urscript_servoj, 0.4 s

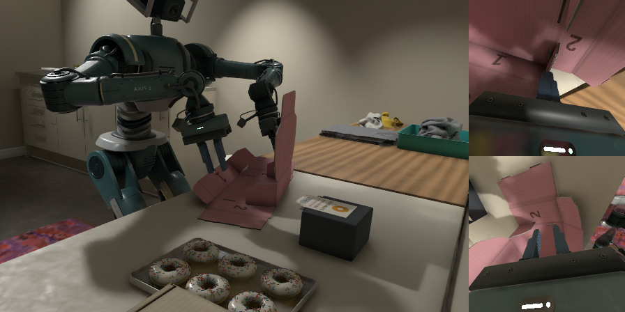R joints 62 65 -59 103 79 -79 -68, 499 -316 899, 27 17 -95, -93 -19 -31, 25. L joints 89 10 -99 84 67 -74 94, 539 -20 875, 40 -2 -92, -23 97 -12, 0. Torso joints 346. Base. Camera 983 -1088 1157, -48 84 -24, 86 50 5
servoj([1.0768, 1.1298, -1.0283, 1.7924, 1.3784, -1.3723, -1.1941]) # right
rq_move(196) # right
servoj([1.5540, 0.1785, -1.7260, 1.4741, 1.1709, -1.2957, 1.6402]) # left
rq_move(255) # left
set_torso([0.346])
set_base([0.000, 0.000, 0.0000])

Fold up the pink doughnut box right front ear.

servoj([0.7659, 1.5684, -1.0710, 2.1756, 1.0546, -0.6953, -0.9750]) # right
rq_move(239) # right
servoj([1.5452, 0.1768, -1.7312, 1.4660, 1.1701, -1.2879, 1.6356]) # left
set_base([0.000, 0.000, 0.0003])
